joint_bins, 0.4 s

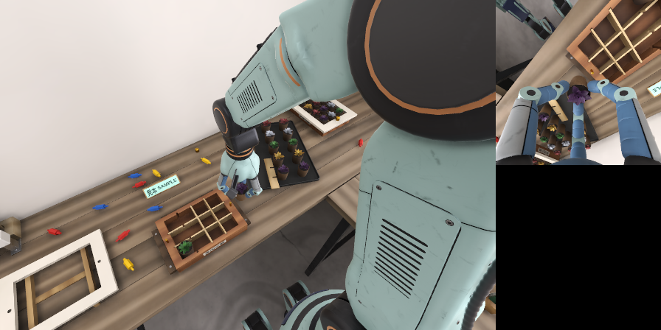R joints -1 3 126 0 41 -18, 342 7 129, 0 0 -100, 94 33 0, 32, tips 0 -25 147, 21 13 147, -20 12 146. Torso joints 236. Base. Camera 39 171 657, 53 -33 -78, -52 -85 0

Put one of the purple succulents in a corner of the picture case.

108 122 138 123 125 96 31 128 128 128 128 128 128 128 128 128 128 128 128 128
